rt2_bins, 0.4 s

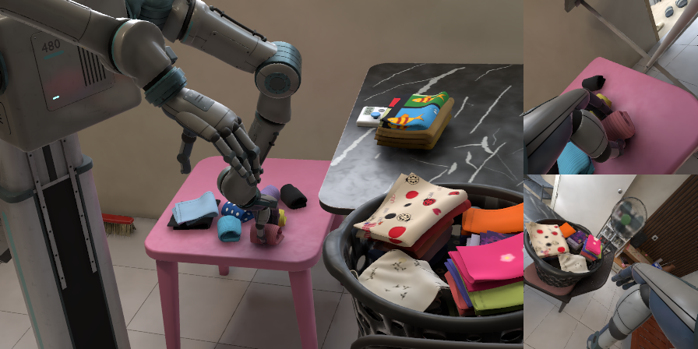R 499 0 980, 0 0 -100, 89 46 0, 93, tips 15 -10 122, 21 103 119, 4 105 123, -13 105 119, -28 101 98. L 50 471 443, -1 -1 -100, 35 -94 0, 38, tips 15 -20 122, 21 -73 123, 4 -73 123, -12 -75 120, -27 -75 108. Camera 1349 -661 1549, -66 58 -48, 69 72 -9

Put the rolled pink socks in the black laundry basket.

0 128 128 128 128 128 128 0 128 128 128 128 128 128 128 128 128 128 128 128 128 128 128 126 133 128 128 128 128 255 130 103 119 127 145 124 128 138 125 128 136 128 128 135 128
